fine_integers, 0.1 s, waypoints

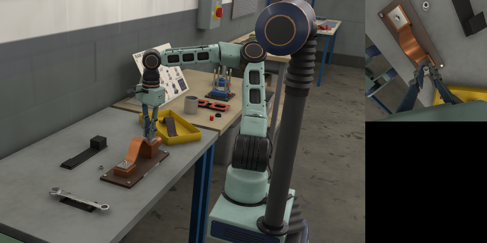R 436 -141 107, 0 0 -100, 95 -32 0, 16. Base. Camera -135 1114 704, 31 -88 -37, -93 -36 7
43645,-14099,10681,-25541,-18242,46,1628,0,0,0

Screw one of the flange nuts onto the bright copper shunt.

43762,-14131,10556,-30225,-8414,59,937,5,4,0
